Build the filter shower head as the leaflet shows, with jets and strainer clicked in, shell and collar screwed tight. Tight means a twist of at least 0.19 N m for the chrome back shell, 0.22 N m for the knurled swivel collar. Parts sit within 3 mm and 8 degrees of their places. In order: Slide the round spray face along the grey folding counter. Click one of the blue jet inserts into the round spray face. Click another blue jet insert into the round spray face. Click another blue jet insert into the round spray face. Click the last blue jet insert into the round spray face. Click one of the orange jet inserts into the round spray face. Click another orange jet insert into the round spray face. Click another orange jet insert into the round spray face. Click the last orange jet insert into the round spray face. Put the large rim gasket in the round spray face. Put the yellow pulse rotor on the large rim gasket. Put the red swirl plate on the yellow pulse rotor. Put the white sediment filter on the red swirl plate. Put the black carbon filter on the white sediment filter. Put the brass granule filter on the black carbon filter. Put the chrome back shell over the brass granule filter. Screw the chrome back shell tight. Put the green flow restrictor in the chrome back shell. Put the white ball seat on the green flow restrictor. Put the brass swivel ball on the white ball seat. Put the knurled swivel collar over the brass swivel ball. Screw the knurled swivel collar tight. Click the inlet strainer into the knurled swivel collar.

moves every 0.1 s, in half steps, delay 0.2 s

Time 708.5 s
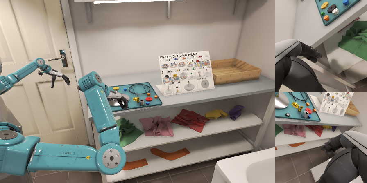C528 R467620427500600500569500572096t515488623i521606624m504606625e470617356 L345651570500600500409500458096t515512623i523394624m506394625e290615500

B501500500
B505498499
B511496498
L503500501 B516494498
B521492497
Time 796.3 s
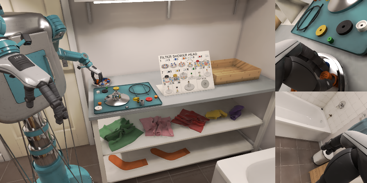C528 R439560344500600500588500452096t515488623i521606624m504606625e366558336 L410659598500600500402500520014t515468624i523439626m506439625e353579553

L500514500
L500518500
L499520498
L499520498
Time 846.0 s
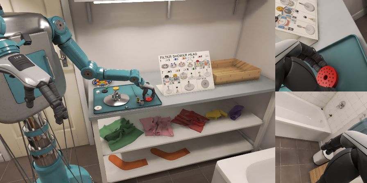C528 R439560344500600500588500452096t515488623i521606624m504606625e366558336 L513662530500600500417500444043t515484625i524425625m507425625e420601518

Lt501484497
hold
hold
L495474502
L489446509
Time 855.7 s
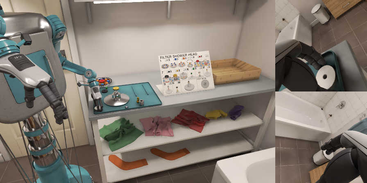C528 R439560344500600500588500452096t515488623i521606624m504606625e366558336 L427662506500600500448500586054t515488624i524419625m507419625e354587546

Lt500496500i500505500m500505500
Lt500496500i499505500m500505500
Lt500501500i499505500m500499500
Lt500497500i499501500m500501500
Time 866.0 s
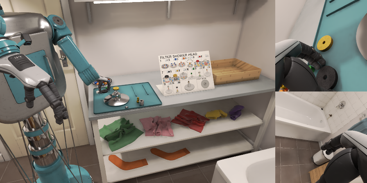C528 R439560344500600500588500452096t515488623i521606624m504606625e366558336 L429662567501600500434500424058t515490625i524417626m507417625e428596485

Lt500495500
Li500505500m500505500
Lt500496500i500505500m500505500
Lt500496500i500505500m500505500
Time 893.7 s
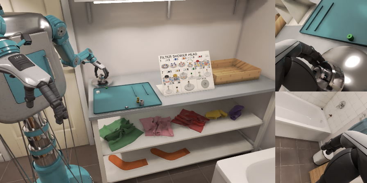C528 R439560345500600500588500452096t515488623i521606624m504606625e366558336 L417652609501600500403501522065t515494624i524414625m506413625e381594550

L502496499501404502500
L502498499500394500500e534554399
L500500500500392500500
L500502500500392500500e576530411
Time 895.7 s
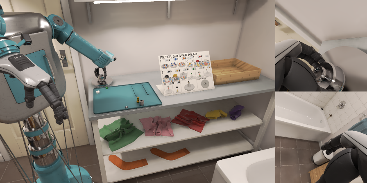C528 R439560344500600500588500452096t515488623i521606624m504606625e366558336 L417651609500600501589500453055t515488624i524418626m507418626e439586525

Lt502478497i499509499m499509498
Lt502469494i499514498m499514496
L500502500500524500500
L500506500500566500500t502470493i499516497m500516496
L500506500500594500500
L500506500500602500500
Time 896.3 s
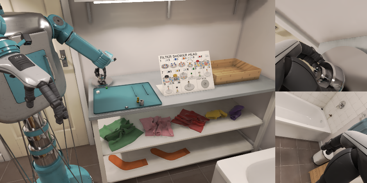C528 R439560345500600500588500452096t515488623i521606624m504606625e366558336 L417651609500600500585500448051t515486624i524420625m506420625e439586524

L501506502500604500500e426566463
L501504502500606500500
L501504502500608500500
L501504502502610499500
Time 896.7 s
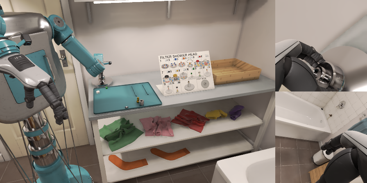C528 R439560344500600500588500452096t515488623i521606624m504606625e366558336 L417651609500600500531500405051t515486624i524421625m506421625e431596514

L500504500501610497500
L500504500499608498500e379514559
L500504500499608498500
L502504499499608498500e416478586
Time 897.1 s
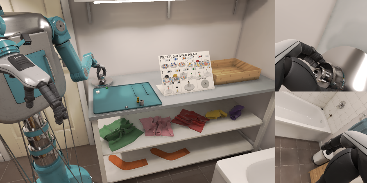C528 R439560344500600500588500452096t515488623i521606624m504606625e366558336 L417651609500600500446500416051t515487624i524421625m506421625e403607517

L502504499499608498500
L502504499499610498500
L500504500499596498500e478446593
L500504500499568498500
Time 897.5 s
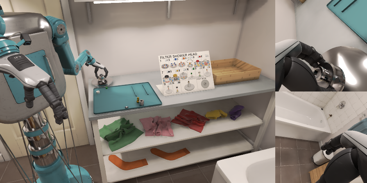C528 R439560344500600500588500452096t515488623i521606624m504606625e366558336 L418651609500600500403500478051t515487624i524421625m506421625e385603535

L500502500499542498500
hold
hold
hold
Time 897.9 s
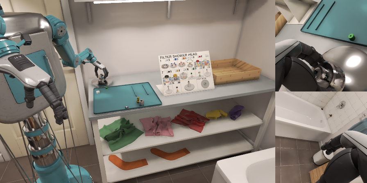C528 R439560344500600500588500452096t515488623i521606624m504606625e366558336 L418651609500600500402500522051t515487624i525421625m506421625e382594549

Lt502475496i498512499m500511498
Lt501490499i499504500m500504499
Lt500501500i500499500m500499500
Lt500501500
Lt500502500i500499500m500499500
Lt500502500i500498500m500498500
L500502500t500505500i500495500m500495500
Li500494500m500494500
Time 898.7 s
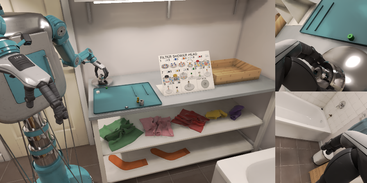C528 R439560344500600500588500452096t515488623i521606624m504606625e366558336 L418652609501600500402501522055t515489624i524419625m506419625e383594550

Lt500502500i500497500m500497500
hold
L500500500500496500500t500499500
L500498500501462502500i499500500
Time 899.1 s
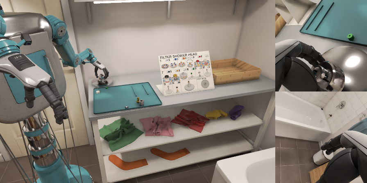C528 R439560345500600500588500452096t515488623i521606624m504606625e366558336 L418652609501600500402501522064t515493624i524414625m506414625e383594550

L500496500501420502500e508554420
L501496497500396500500
L499500498500392500500e544548399
L500500500500392500500
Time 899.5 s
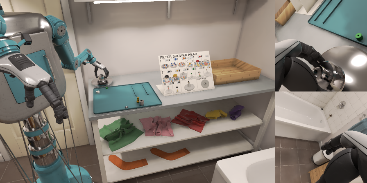C528 R439560345500600500588500452096t515488623i521606624m504606625e366558336 L418651609500600500400500494064t515493624i524414625m506414625e383599542

L501500502500392500500e582522415
L500500500500392500500
L502502499501392502500e620488440
L500500500501392502500
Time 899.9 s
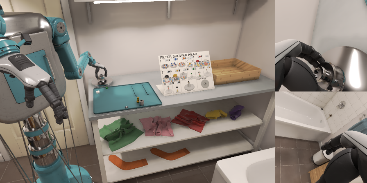C528 R439560345500600500588500452096t515488623i521606624m504606625e366558336 L417651609501600500434500424063t515492624i523414625m506414625e395607522

L503500501501392502500
L500500500501392502500
L502500499499392503500
L503500501499392503500e584426546
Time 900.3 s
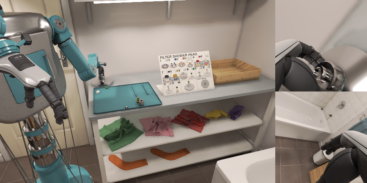C528 R439560344500600500588500452096t515488623i521606624m504606625e366558336 L417651609501600500508500400063t515492624i523414625m506414625e421602513

L503498503500396504500
L502496504500422504500
L502496504499454503500t500497500i500502500m500502500
L501498502501478502500t500495500i500505500m500505500
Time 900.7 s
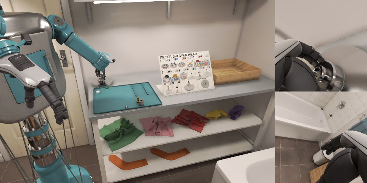C528 R439560344500600500588500452096t515488623i521606624m504606625e366558336 L417652608501600500576499435063t515492624i523414625m506414625e439587520

Lt500495500m500505500
Lt500495500i500505500m500505500
Lt500501500i500505500m500505500
Lt500501500i500505500m500501500
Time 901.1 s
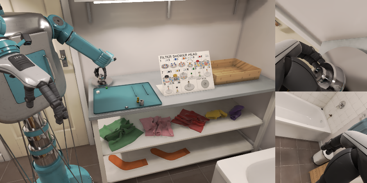C528 R439560344500600500588500452096t515488623i521606624m504606625e366558336 L417651609499600501589501453056t515489624i523418625m506418625e439585525

Lt500490499m500504499
Lt501478497i499507499m500508498
L502500499499506498500t502468494i499512498m500513496
L500504500499540498500t502470494i499513498
L500506500499580498500t502470494i499516498m500516496
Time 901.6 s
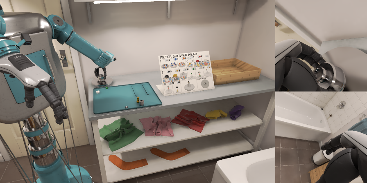C528 R439560344500600500588500452096t515488623i521606624m504606625e366558336 L417651609499600501588501453052t515488624i524421625m506421625e439585525

L500506500500600500500i499515498m500515497
L500506500501602502500e446558454
L500506500501604502500
L500506500500608500500
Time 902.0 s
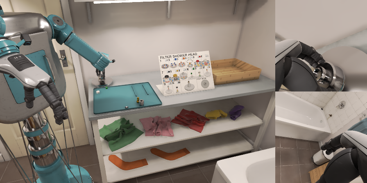C528 R439560344500600500588500452096t515488623i521606624m504606625e366558336 L417651609501600500557500418051t515487624i524421625m507421625e438589517

L500506500499610498500
L500506500499608498500
L500506500500608500500
L500506500500610500500e385506565
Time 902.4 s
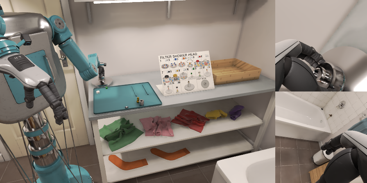C528 R439560344500600500588500452096t515488623i521606624m504606625e366558336 L417651609500600501495501400051t515487624i524421625m507421625e416604514

L500506500499610498500
L500506500497608499500e425472591
L500506500497608499500
L500506500499606498500
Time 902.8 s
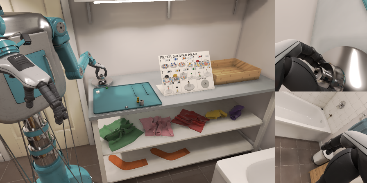C528 R439560344500600500588500452096t515488623i521606624m504606625e366558336 L418651609500600501419500441051t515487624i524422625m507422625e391606527

L499504498499584498500
L499504498500558500500
L499504498498532501500
hold
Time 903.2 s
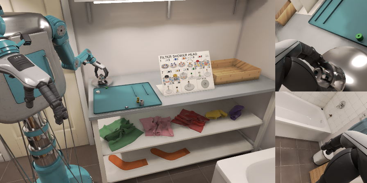C528 R439560344500600500588500452096t515488623i521606624m504606625e366558336 L418651609501600500400500509051t516487624i524422625m507422625e383597546

hold
Lt502473495i499512498m499512497
Lt501489499i499505500m500505499
Lt500501500i500499500m501500500
Lt500501500i500499500m500499500
Lt500501500i500498500m500498500
L498504501500500500500t500501500i500498500m500498500
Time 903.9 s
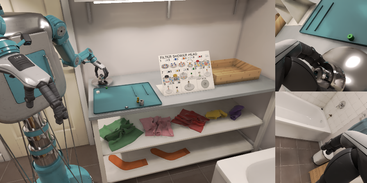C528 R439560344500600500588500452096t515488623i521606624m504606625e366558336 L418651609500600500403500522053t516488624i524421626m507421625e383594550

Lt500504500i500496500m500496500
L500500500t500504500i500495500m500495500
Lt500503500
Lt499500500
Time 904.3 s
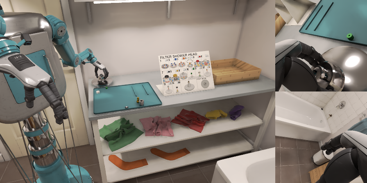C528 R439560345500600500588500452096t515488623i521606624m504606625e366558336 L418652609500600500403500523060t516492624i524417625m507417625e383594550

L500500500500498500500t500499500
L500498500500464500500e506526464
L500498500500422500500
L500498500500398500500
L500498500500392500500e543550400
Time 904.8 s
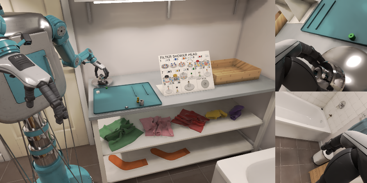C528 R439560345500600500588500452096t515488623i521606624m504606625e366558336 L418652609500600500401500513063t515493624i524414625m507414625e383596547

L500500500500392500500
L502500499500392500500e583524412
L502500499501392502500
L500500500501392502500e620488440
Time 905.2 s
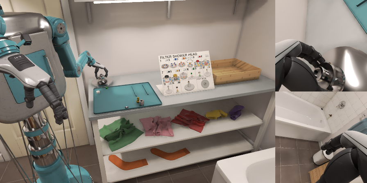C528 R439560344500600500588500452096t515488623i521606624m504606625e366558336 L417652609501600500420500440063t515492624i524414625m507414625e391606527

L500500500501392502500
L500500500501392502500
L503500501501392502500
L503500501499392503500
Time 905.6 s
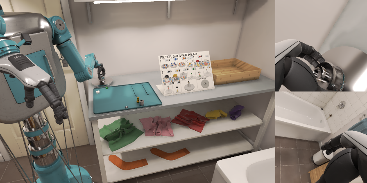C528 R439560344500600500588500452096t515488623i521606624m504606625e366558336 L417651609501600500477500403063t515492624i524414625m507414625e414605514

L503500501499394503500e585424543
L503498501499398503500
L501496502499420503500
L502496504499448503500t500499500i500501500m500501500
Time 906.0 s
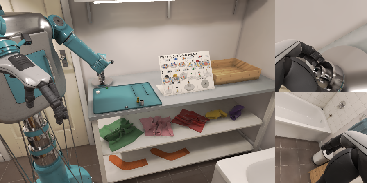C528 R439560344500600500588500452096t515488623i521606624m504606625e366558336 L417652608501600500561499421063t515492624i524414625m507414625e438589517

L501498502501474502500t500495500i500505500m500505500
hold
Lt500495500i500505500m500505500
Lt500496500i500505500m500505500
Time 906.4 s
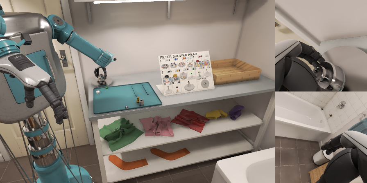C528 R439560345500600500588500452096t515488623i521606624m504606625e366558336 L417651608500600501588500453061t516491624i524415625m507415625e440584525

L501500502t499501500i499500500m500502500
Lt500492499i499503499m500503499
Lt501481497i499508499m500508498
Lt502470494i499514498m499513496
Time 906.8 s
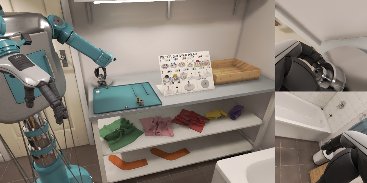C528 R439560344500600500588500452096t515488623i521606624m504606625e366558336 L417651609500600501588500453053t515488624i523419625m506420625e440584525

L500502500500530500500i499514498
L500506500500570500500t502471494i499516498m500516497
L500506500500594500500
L500506500500600500500m500515497e460548454
L501506502500602500500
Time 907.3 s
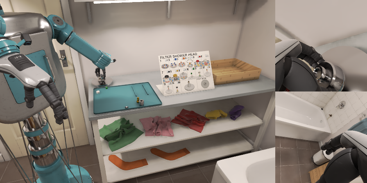C528 R439560344500600500588500452096t515488623i521606624m504606625e366558336 L417652609500600500569500428051t515486624i524420625m506421625e440586521

L503506501500604500500
L502506499500606500500
L502506499499608498500
L502506499499608498500
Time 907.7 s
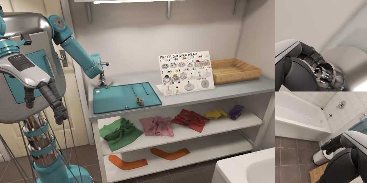C528 R439560344500600500588500452096t515488623i521606624m504606625e366558336 L417652609500600500502500400051t515487624i524421625m506421625e427598513

L502510499499608498500
L502512499499608498500e396498571
L501514497497608499500e419482583
L501514497497592499500
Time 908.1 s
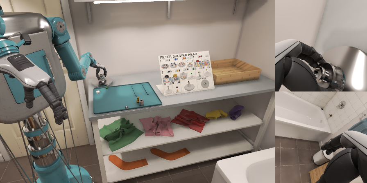C528 R439560344500600500588500452096t515488623i521606624m504606625e366558336 L417652609500600501431500428051t515487624i524421625m506422625e399607521

L501514497497566499500
L501514497497538499500
hold
hold
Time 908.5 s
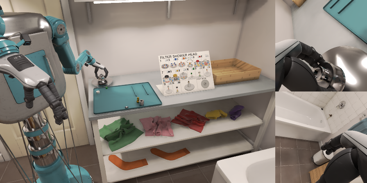C528 R439560344500600500588500452096t515488623i521606624m504606625e366558336 L418652609500600501403500474051t515487624i524421625m506422625e386603536

hold
Lt501484498i499507499m500507498
Lt500501500i500501500m500501500
Li500499500m500499500
Lt500501500i500498500m500498500
Lt500501500i500497500m500498500
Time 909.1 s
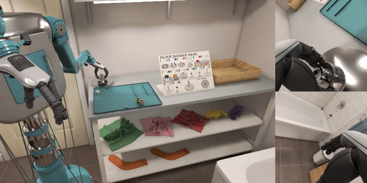C528 R439560344500600500588500452096t515488623i521606624m504606625e366558336 L418652609500600501402500480052t515488624i524421625m506422625e386602538

Lt500502500i500497500m500497500
Lt500505500i500495500m500494500
Lt500503500
Lt500501500
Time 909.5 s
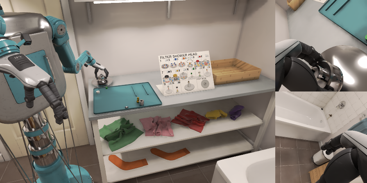C528 R439560344500600500588500452096t515488623i521606624m504606625e366558336 L418654609500600500402500480058t515491624i524418625m506418625e386602538

hold
L500496500500478500500t500499500m501500500
L500488500500436500500e530526440
L500488500500404500500e556532415
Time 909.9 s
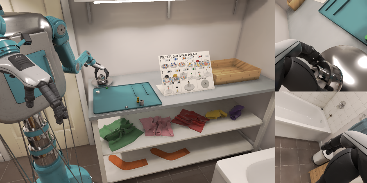C528 R439560345500600500588500452096t515488623i521606624m504606625e366558336 L418654609500600500402500479064t515493624i524414625m506414625e386602538

L500492500500394500500e578522415
L500498500501392502500e597508423
L498500501501392502500
L498500501501392502500
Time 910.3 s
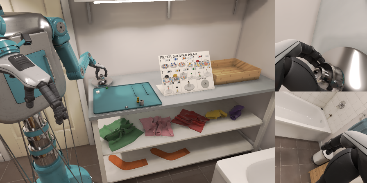C528 R439560344500600500588500452096t515488623i521606624m504606625e366558336 L418652609501600500437500422063t515493624i524414625m507414625e396607523

L500498500501392502500e637448473
L500498500501392502500
L502500499499392503500
L502500499499394503500e592420538
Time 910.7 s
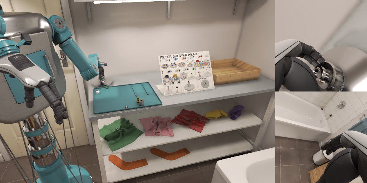C528 R439560344500600500588500452096t515488623i521606624m504606625e366558336 L417652609501600500511500401063t515493624i524414625m507414625e421602513

L503500501499396503500
L501498502500412504500
L499496503502440504500
L498498501501466502500t500495500i500506500m500505500
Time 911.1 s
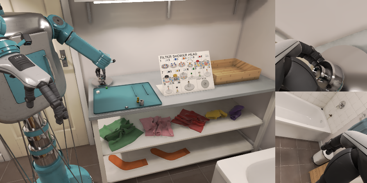C528 R439560344500600500588500452096t515488623i521606624m504606625e366558336 L418652608501600500576499435063t515493624i524414625m507414625e440586520

hold
Lt500495500m500505500
Lt500495500i500501500m500505500
L501500502500500500500t500501500m500505500
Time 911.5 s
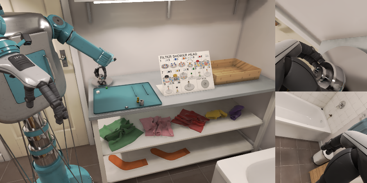C528 R439560344500600500588500452096t515488623i521606624m504606625e366558336 L417652609500600500588500453055t515489624i524419625m507418625e441584526

Lt500496500i500503500m500502500
Lt501484499i499508500m499506499
Lt502472495i499513498m499511497
L502502499500518500500t503470494i499514498m499513497
L500504500500556500500t503470493i499516497m500515496
L500506500500588500500e476544441
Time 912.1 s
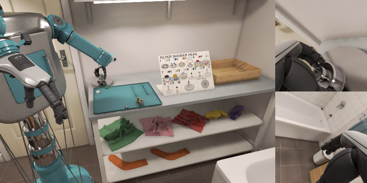C528 R439560344500600500588500452096t515488623i521606624m504606625e366558336 L417652609500600500588500453052t515487625i524420625m506420625e441584526

L500508500500602500500e448566442
L500508500500608500500i498516498e420574455
L503510501500608500500e394576473
L503514501500608500500e378570496
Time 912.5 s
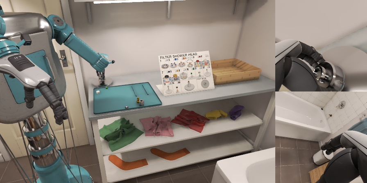C528 R439560344500600500588500452096t515488623i521606624m504606625e366558336 L417652609500600500552500414050t515486624i524421625m506421625e436591516

L502514499499608498500e376554516
L502514499499608498500e376536536
L502514499499608498500e379518552
L501514497498608501500e390500567
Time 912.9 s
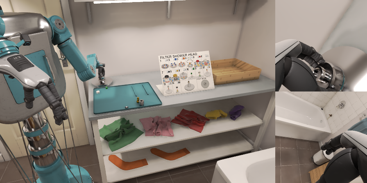C528 R439560344500600500588500452096t515488623i521606624m504606625e366558336 L417652609500600501477501403051t514487624i524421625m506421625e413605515

L501514497498608501500e400484580
L501514497497596499500
L498514496497570499500
L498512496497544499500
